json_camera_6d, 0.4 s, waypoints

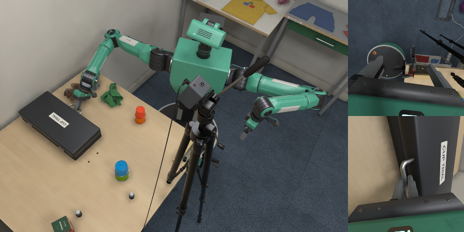R -590 -47 1626, -45 85 29, -37 12 -92, 10. L 385 75 1387, -11 57 81, -64 59 -50, 110. Base. Camera 1418, 11 -58 -81
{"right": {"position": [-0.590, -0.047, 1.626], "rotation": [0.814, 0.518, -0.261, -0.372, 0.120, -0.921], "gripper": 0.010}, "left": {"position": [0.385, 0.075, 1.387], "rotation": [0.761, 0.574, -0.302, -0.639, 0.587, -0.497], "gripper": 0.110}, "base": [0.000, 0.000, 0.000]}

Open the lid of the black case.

{"right": {"position": [-0.588, -0.051, 1.618], "rotation": [0.813, 0.518, -0.267, -0.375, 0.116, -0.920], "gripper": 0.006}, "left": {"position": [0.385, 0.075, 1.387], "rotation": [0.761, 0.577, -0.297, -0.639, 0.586, -0.498], "gripper": 0.110}, "base": [0.000, 0.000, 0.000]}
